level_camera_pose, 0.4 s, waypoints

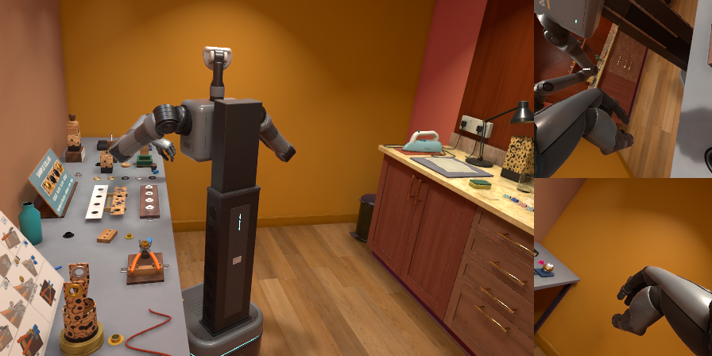R -196 501 2364, -30 82 49, -41 -57 71, 26, tips 16 25 124, 25 68 124, 6 68 124, -13 40 66. L -473 698 2082, 29 89 36, -93 17 33, 8, tips 17 -29 124, 25 -64 125, 6 -44 75, -13 -40 67. Base. Camera 809, 3 34 94, 100 -9 0
R451625841470582549459443571026t500500500i500500500m500500500r500500500 L382675771529589536407517533008t500500500i500500500m500500500r500500500 B500500500

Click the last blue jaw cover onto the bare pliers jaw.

R451625841470582549459443571027i500499500r500500499 L382674770529589536407517533008t500501500m500500499 B565501520
